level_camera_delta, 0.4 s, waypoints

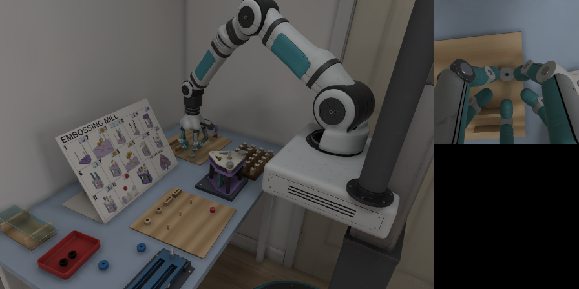R -74 619 1161, 0 100 0, -100 0 2, 38, tips 0 -27 146, 26 -8 147, 16 22 146, -16 22 147, -26 -8 147. Base. Camera 686, 2 46 89, 100 -5 0

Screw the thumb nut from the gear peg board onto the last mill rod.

R500529500500500500499t500500500i499500500m500499500r501499500l501501500 B500500500
